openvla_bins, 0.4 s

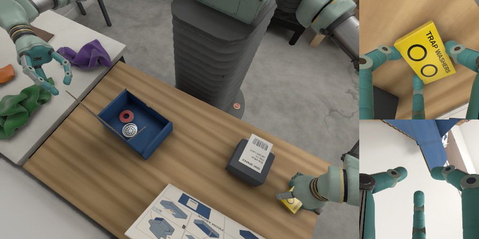R -341 -94 551, 56 83 -4, 57 -42 -71, 40, tips 0 -28 146, 24 14 146, -24 14 146. L 374 250 667, 1 43 90, 65 69 -33, 61, tips 0 47 146, 28 -18 146, -29 -19 146. Base. Camera 731, -1 -43 -90

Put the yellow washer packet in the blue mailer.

128 128 128 128 128 128 72 128 128 128 128 128 128 128 128 128 116 99 82 128 124 120 82 128 128 128 129 128 127 127 129 128 128 128 128
